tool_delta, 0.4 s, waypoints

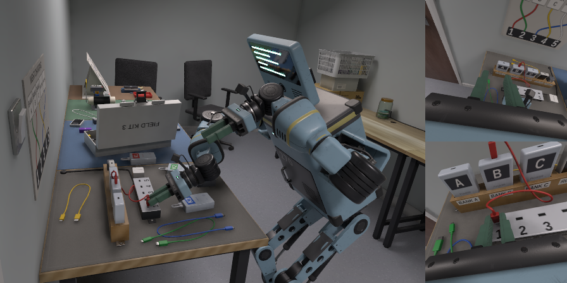R -142 573 938, -82 49 -31, -36 -1 93, 15. L 18 312 861, -81 50 -30, -35 0 94, 30. Base. Camera 630, 3 35 93, 100 -9 0

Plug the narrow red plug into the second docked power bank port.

R487500507500499500485 L500500501500500500500 B500500500
